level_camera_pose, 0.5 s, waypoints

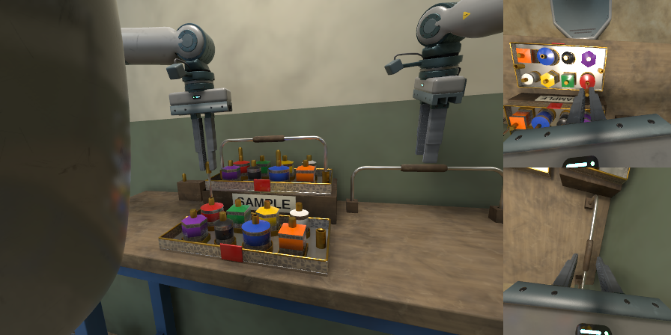R 394 101 536, 6 99 16, 33 -17 93, 46. L -109 96 544, 1 100 0, -99 1 15, 11. Camera 256, -1 20 98, 100 6 0
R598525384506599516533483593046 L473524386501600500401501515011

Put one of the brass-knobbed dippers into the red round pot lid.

L473526386501600500401501515000
